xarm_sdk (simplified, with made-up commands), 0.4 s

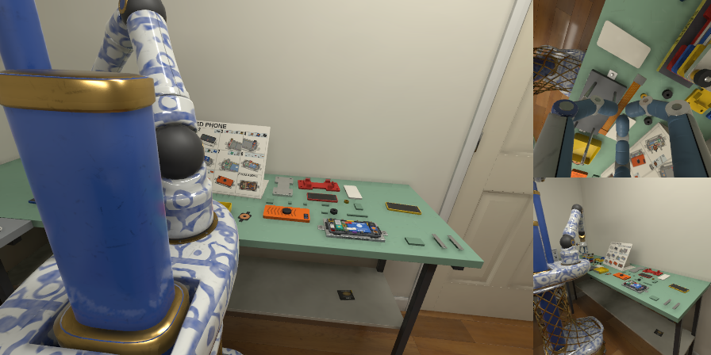R 344 356 149, 1 0 -100, 100 -1 1, 11, tips 0 -15 133, 11 7 132, -10 7 132. Base. Camera -434 -218 504, 92 6 -40, 8 -100 5
arm.set_servo_cartesian([343.5, 355.6, 148.6, 179.7, -0.2, 89.3])
arm.set_gripper_position(66)
arm.move_thumb(0.0, -14.8, 132.6)
arm.move_index(11.4, 7.1, 131.5)
arm.move_middle(-10.3, 6.8, 132.0)
base.move(0.0, 0.0, 0.0)

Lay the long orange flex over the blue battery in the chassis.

arm.set_servo_cartesian([380.2, 244.5, 149.0, 179.8, 0.3, 89.2])
arm.set_gripper_position(45)
arm.move_thumb(0.0, -12.0, 131.0)
arm.move_index(10.7, 6.6, 131.0)
arm.move_middle(-9.4, 3.9, 130.9)
